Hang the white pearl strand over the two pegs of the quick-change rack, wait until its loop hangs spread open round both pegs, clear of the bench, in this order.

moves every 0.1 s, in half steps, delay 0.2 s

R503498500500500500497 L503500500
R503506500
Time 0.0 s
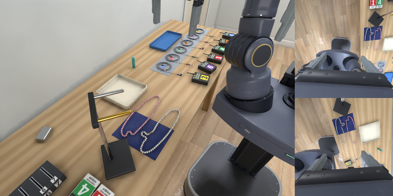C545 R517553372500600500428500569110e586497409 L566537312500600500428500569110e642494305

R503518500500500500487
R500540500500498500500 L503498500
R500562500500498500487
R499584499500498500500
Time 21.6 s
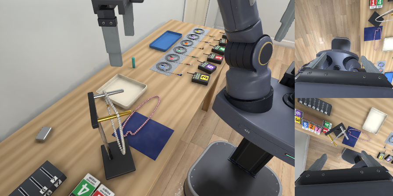C545 R488546333500600500511500599110e542503388 L566537312500600500428500569110e642494305

hold
hold
hold
hold
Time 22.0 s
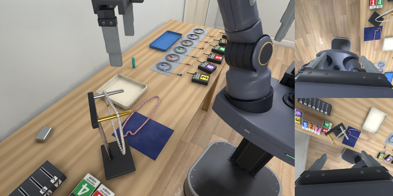C545 R488546333500600500511500599110e542503388 L566537312500600500428500569110e642494305

hold
hold
hold
hold
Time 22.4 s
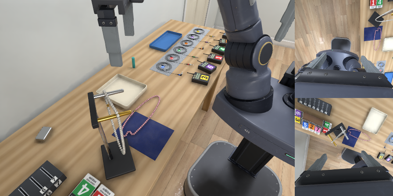C545 R488546333500600500511500599110e542503388 L566537312500600500428500569110e642494305

done
